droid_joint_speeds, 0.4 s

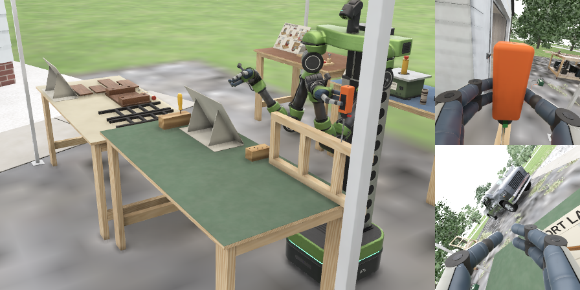R joints 41 8 136 99 -67 91, 534 -338 1168, 97 22 -6, 11 -69 -71, 12, tips 0 -15 146, 12 14 147, -12 14 147. L joints -4 34 128 -59 -85 111, 512 419 1241, -9 99 -11, 100 9 3, 35, tips 0 27 145, 12 -25 146, -12 -25 145. Torso joints 500. Base. Camera 1955 1693 1815, -51 -77 -38, -84 55 0

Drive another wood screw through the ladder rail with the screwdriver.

[0.00, 0.00, 0.00, 0.00, 0.00, 0.00, 0.90, 0.000, 0.000, 0.000, 0.000, 0.000, 0.000, 0.000, 0.000, 0.000, 0.00, -0.01, 0.00, 0.00, 0.01, 0.01, 0.84, 0.000, 0.000, 0.000, 0.000, 0.000, 0.000, 0.000, 0.000, 0.000, -0.001, 0.000, 0.000, 0.000]
